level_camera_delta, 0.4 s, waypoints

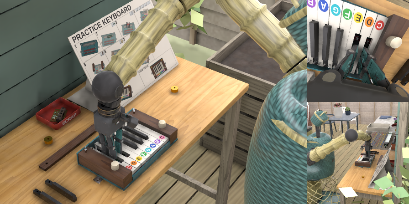R -123 1003 1077, 0 100 0, -59 0 -80, 12. Camera 1049, 0 61 79, 100 0 0

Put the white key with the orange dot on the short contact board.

R500502500500500500488
